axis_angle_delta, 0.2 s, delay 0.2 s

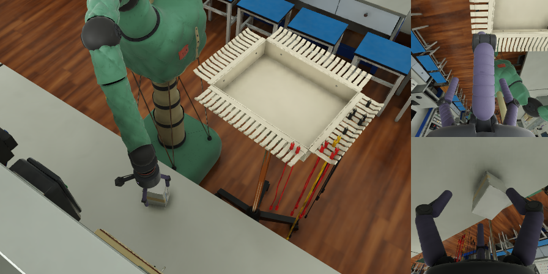R 419 -571 127, 0 0 -100, -99 13 0, 102. L 483 107 625, 0 0 -100, 33 -94 0, 102. Camera 911 -946 1312, -32 46 -82, 82 57 0

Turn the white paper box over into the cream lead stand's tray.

right position: 0.0 -0.1 -2.0; rotation: 0.05 0.05 -1.00 1.5; gripper: 10.2
left position: 0.0 0.0 0.0
